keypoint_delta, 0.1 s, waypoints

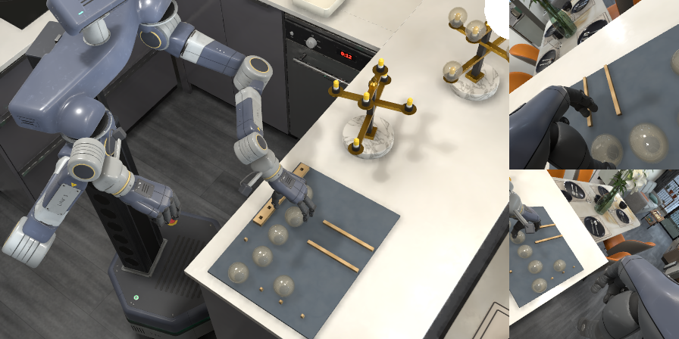R -298 1204 775, 0 100 0, 99 0 -17, 24, tips 15 20 125, 15 74 126, 6 44 75, -10 40 66, -21 40 59. L -12 1504 963, 0 100 0, -91 0 43, 75, tips 15 -2 124, 23 -91 126, 6 -92 125, -10 -40 67, -21 -39 59. Base. Camera 1614, -6 80 59, 100 8 0

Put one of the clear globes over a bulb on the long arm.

R500500500500500499500500499t501501500i499500500m500500500r500499500l500500500 L500500500496500502504500498t500500500i500500500m500500500r500500499l500500500 B499529444
